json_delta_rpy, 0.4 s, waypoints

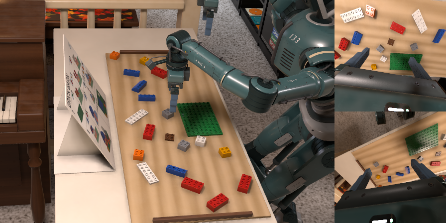R 403 -109 288, 0 0 -100, 0 100 0, 110. L 526 224 183, 0 0 -100, 0 -100 0, 110. Base. Camera 654 1675 1189, -6 -81 -59, -100 1 9

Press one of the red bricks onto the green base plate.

{"right": {"position": {"x": -1.6, "y": -0.7, "z": 0.9}, "rotation": {"roll": 0.1, "pitch": -0.2, "yaw": 0.0}}, "left": {"position": {"x": -1.1, "y": -0.5, "z": 1.3}, "rotation": {"roll": 0.1, "pitch": -0.1, "yaw": 0.0}}, "base": {"forward": 16.1, "left": 2.1, "turn_left": 0.5}}
